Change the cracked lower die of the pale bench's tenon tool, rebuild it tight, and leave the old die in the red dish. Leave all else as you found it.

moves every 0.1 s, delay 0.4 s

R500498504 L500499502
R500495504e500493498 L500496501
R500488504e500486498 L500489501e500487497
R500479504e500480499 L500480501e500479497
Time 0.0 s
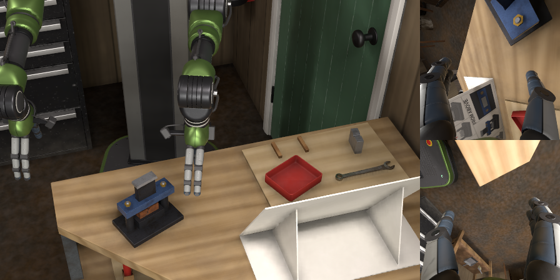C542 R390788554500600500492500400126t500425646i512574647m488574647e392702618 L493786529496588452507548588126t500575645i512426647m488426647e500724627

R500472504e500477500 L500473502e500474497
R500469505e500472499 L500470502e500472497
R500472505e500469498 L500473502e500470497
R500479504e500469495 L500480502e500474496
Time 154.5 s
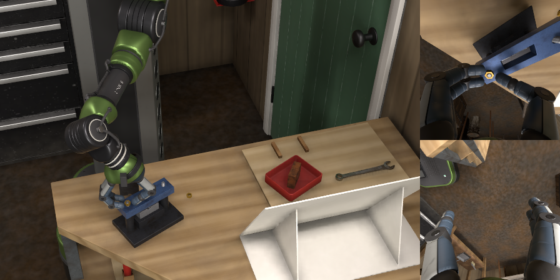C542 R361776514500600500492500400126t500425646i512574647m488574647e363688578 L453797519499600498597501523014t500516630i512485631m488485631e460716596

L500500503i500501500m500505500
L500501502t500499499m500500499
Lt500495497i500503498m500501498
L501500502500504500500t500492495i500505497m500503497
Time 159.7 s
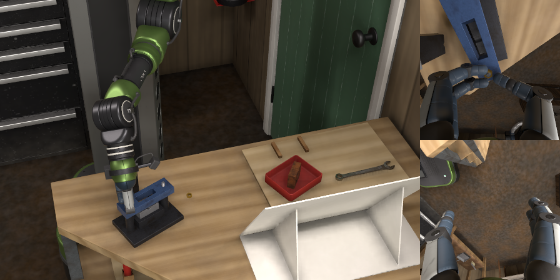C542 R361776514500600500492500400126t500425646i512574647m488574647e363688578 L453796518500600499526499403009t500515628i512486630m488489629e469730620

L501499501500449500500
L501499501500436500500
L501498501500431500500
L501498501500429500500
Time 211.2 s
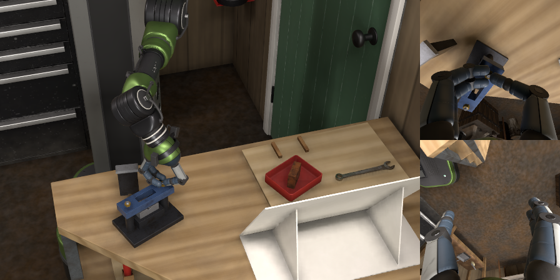C542 R361776515500600500492500400126t500425646i512574647m488574647e363688577 L474797535499600501580501440000t500508627i512491630m488492630e474734632

Lt500502500i500498500m500498500
L500498501t500503500i500497500m500497500
Lt500505500i500496500m500496500
Lt500505501i500494500m500494501
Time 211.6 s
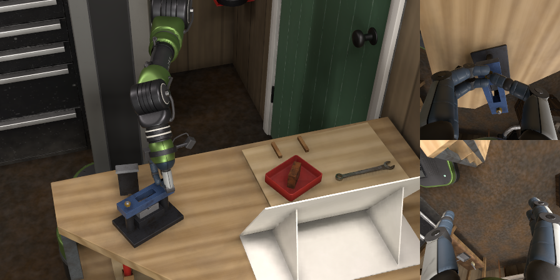C542 R361776515500600500492500400126t500425646i512574647m488574647e363688577 L473797535500600501523501403000t500508627i512491630m488492630e476735638

L500499501t500505502i500496500
hold
L500500501500497500500t500503501m500498500
L500499501500481500500t500502501
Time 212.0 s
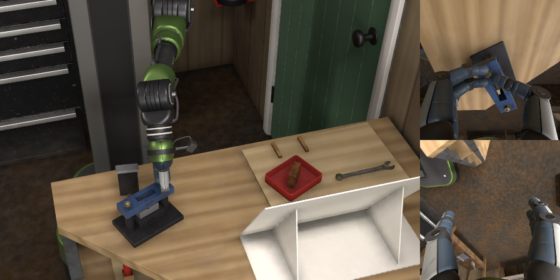C542 R361776514500600500492500400126t500425646i512574647m488574647e363688577 L473797535500600500516500401006t500512627i512488630m488489630e476735639

L500499501500463500500
L500499501500449500500
L501499501499443500500
L501499500499442499500
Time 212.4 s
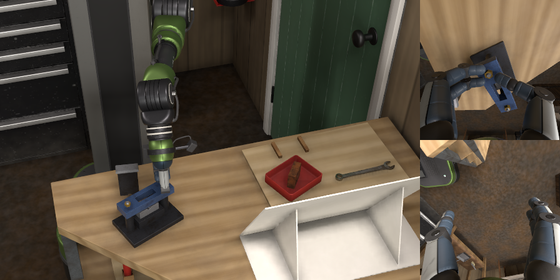C542 R361776514500600500492500400126t500425646i512574647m488574647e363688577 L473797535500600500518500402014t500516629i512484631m488485630e476735638

L501499501499441499500t500496500i500504500m500504500
L501498501500441499500t500495500i500505500m500505500
L501498501500444500500t500495500i500505500m500505500
L501498501500460500500t500495500i500505500m500505500
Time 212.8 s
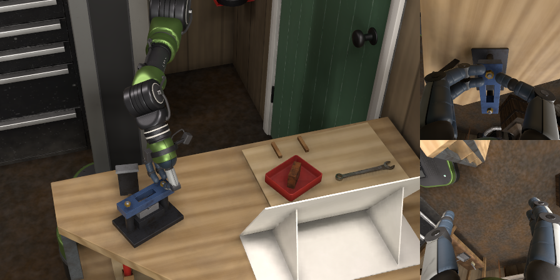C542 R361776514500600500492500400126t500425646i512574647m488574647e363688577 L473797535499600500568501427015t500517629i512484631m488484630e474734633

L500499501t500495500i500505500m500505500
L500501502t500495500i500505500m500505500
L500502501501498500500t500499500i500503500m500501500
L500503501t500497498i500503498m500502498
